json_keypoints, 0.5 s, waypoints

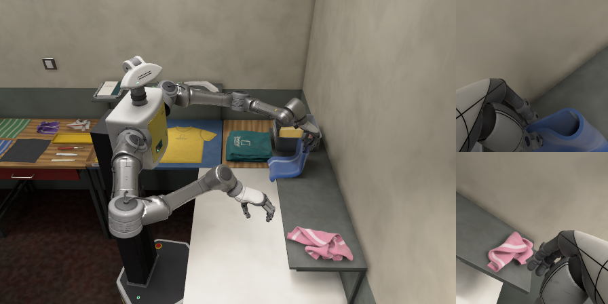R 615 -337 496, 18 0 -98, 98 1 18, 59, tips 12 13 134, 24 88 136, 6 89 135, -11 89 131. L 812 187 451, -11 -1 -99, -99 -12 11, 1, tips 17 -44 134, 26 -61 136, 5 -61 136, -11 -53 132. Base. Camera 649 -1256 1485, -13 79 -61, 99 16 0
{"right": {"points": [594.1, -336.7, 613.8, 576.6, -337.4, 488.7, 654.2, -336.6, 502.7], "thumb": [12.5, 13.3, 133.9], "index": [24.5, 88.1, 135.6], "middle": [6.3, 88.6, 135.2], "ring": [-11.4, 89.1, 131.3]}, "left": {"points": [825.4, 188.4, 570.2, 801.6, 185.5, 452.1, 822.1, 188.0, 449.8], "thumb": [17.5, -43.8, 133.7], "index": [25.9, -60.6, 135.8], "middle": [5.3, -61.0, 136.4], "ring": [-11.2, -53.1, 131.7]}, "base": [0.0, 0.0, 0.000]}

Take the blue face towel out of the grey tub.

{"right": {"points": [593.9, -337.0, 613.6, 576.5, -337.6, 488.5, 654.3, -336.8, 502.7], "thumb": [11.9, 13.2, 133.8], "index": [24.5, 88.3, 135.6], "middle": [6.2, 88.7, 135.1], "ring": [-11.4, 89.2, 131.3]}, "left": {"points": [855.6, 192.4, 573.1, 824.1, 188.4, 456.9, 843.6, 190.8, 453.3], "thumb": [20.6, -73.3, 119.2], "index": [21.5, -41.4, 126.9], "middle": [5.5, -49.0, 130.6], "ring": [-11.2, -53.0, 131.7]}, "base": [0.2, 0.0, 0.000]}
